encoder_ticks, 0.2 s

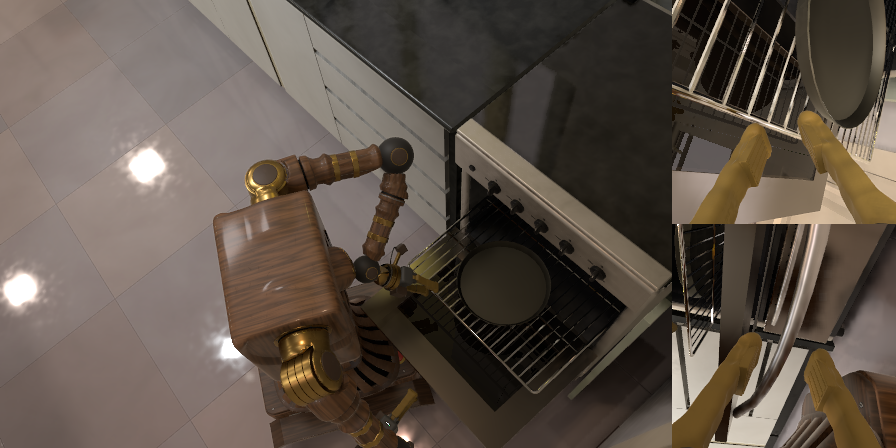R joints 27 34 38 66 -87 96 67, 211 -236 337, 81 58 -7, -7 -3 -100, 38. L joints 86 5 50 128 16 88 35, 347 -11 552, 70 -23 -68, 64 -22 74, 25. Torso joints 123. Camera 228 -548 2039, -5 48 -88, 95 -24 -18
2352,2440,2480,2802,1063,3137,2808,38,3024,2105,2619,3500,2233,3047,2446,25,123

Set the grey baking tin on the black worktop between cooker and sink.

2353,2440,2480,2803,1063,3136,2808,38,3104,2153,2674,3468,2424,2877,2338,25,123
